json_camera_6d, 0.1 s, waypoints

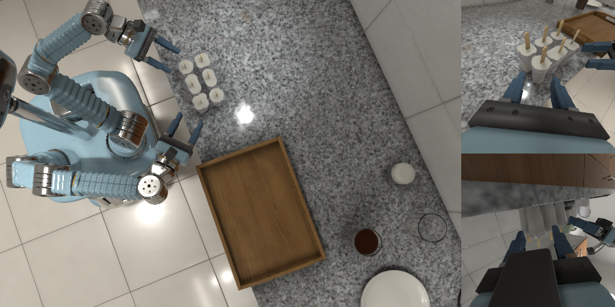R -120 -92 1062, 41 -86 31, -91 -41 7, 56. L -175 -274 1064, 79 38 48, -41 91 -5, 52. Camera 2004, 0 -11 -99
{"right": {"position": [-0.120, -0.092, 1.062], "rotation": [-0.067, 0.311, 0.948, -0.908, -0.412, 0.071], "gripper": 0.056}, "left": {"position": [-0.175, -0.274, 1.064], "rotation": [0.458, 0.153, -0.876, -0.408, 0.911, -0.054], "gripper": 0.052}}

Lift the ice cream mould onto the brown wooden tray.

{"right": {"position": [-0.110, -0.099, 1.062], "rotation": [-0.076, 0.267, 0.961, -0.902, -0.429, 0.048], "gripper": 0.056}, "left": {"position": [-0.175, -0.274, 1.068], "rotation": [0.468, 0.109, -0.877, -0.392, 0.915, -0.096], "gripper": 0.052}}
